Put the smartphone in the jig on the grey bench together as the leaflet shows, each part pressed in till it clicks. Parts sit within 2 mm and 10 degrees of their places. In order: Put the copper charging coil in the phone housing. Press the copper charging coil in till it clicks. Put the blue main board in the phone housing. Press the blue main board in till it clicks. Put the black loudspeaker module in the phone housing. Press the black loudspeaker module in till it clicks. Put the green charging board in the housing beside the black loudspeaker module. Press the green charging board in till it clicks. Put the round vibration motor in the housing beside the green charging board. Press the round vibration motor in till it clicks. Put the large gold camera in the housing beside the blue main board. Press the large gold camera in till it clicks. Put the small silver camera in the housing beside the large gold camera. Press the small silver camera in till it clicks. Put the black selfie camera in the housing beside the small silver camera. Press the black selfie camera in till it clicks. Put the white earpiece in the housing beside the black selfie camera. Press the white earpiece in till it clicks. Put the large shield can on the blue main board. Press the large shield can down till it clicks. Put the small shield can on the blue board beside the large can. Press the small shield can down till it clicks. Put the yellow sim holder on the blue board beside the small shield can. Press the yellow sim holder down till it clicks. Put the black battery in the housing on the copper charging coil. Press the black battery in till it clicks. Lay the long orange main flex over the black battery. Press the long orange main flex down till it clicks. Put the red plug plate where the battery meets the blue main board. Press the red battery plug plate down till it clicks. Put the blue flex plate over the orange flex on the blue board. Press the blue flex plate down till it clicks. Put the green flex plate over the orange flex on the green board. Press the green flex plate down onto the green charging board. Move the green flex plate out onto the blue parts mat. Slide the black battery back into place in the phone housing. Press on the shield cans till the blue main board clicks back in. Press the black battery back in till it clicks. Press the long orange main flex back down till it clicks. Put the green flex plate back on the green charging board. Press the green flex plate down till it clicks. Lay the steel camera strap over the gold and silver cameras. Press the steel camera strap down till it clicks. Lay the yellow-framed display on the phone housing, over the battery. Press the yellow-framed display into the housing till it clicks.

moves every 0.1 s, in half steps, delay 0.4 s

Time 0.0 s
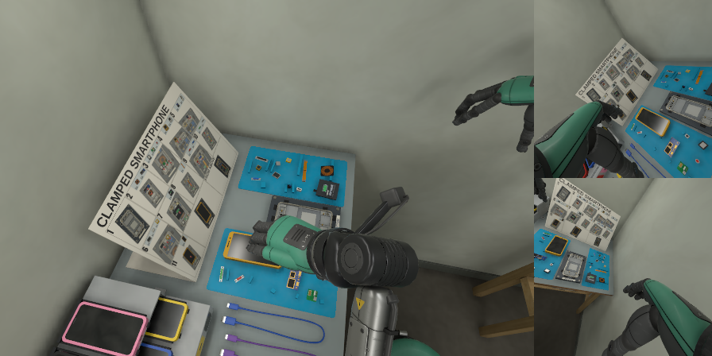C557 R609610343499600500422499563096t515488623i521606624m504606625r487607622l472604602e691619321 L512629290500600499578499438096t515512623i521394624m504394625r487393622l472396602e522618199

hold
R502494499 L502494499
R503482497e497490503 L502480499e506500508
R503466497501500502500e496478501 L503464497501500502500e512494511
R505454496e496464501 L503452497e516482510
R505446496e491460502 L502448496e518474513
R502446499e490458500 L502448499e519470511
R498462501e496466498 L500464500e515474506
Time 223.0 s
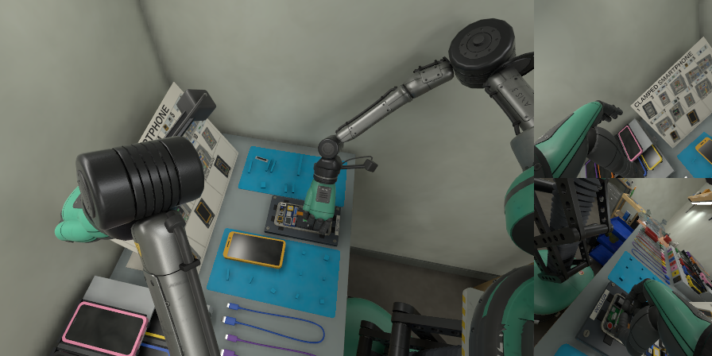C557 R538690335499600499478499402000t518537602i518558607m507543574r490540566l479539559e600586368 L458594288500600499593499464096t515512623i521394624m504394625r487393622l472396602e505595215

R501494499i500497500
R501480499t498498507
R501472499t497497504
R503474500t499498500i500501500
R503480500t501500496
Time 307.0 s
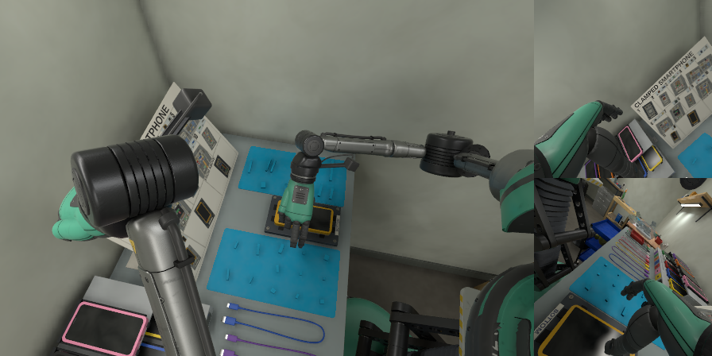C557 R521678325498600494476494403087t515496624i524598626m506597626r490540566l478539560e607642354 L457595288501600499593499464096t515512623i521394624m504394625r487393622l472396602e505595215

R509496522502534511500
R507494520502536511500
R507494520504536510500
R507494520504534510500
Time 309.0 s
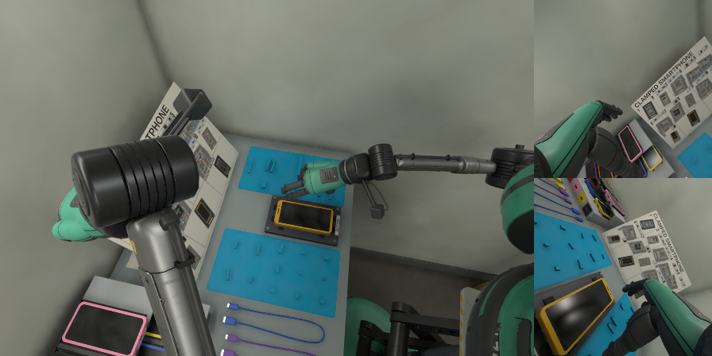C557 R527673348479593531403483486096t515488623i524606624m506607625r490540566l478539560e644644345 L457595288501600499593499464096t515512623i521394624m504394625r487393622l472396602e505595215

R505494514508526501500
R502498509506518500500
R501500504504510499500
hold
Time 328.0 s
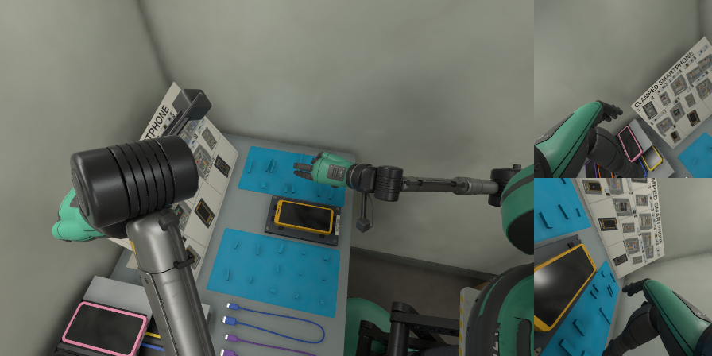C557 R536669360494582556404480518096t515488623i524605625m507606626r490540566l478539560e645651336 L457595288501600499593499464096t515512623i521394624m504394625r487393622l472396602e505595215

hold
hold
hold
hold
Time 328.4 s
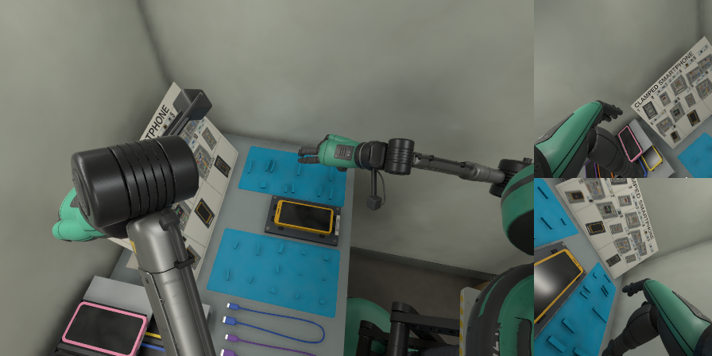C557 R538662363491588547404479520096t515488623i524605625m507606626r490540566l478539560e647648338 L457595288501600499593499464096t515512623i521394624m504394625r487393622l472396602e505595215

hold
hold
hold
hold
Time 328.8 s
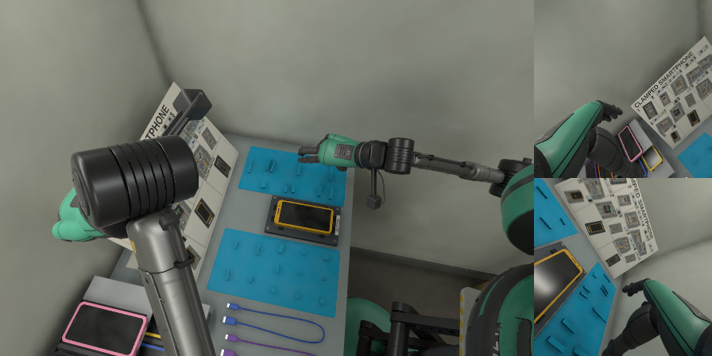C557 R538662363491588547404479521096t515488623i524605625m507606626r490540566l478539560e647648338 L457595288501600499593499464096t515512623i521394624m504394625r487393622l472396602e505595215

hold
hold
hold
hold
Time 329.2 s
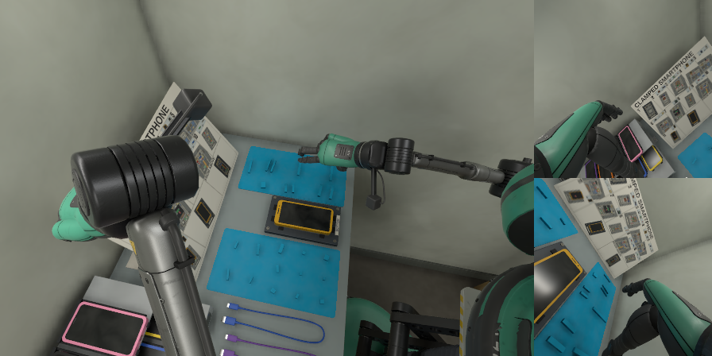C557 R538662363491588547404479521096t515488623i524605625m507606626r490540566l478539560e647648338 L457595288501600499593499464096t515512623i521394624m504394625r487393622l472396602e505595215

done
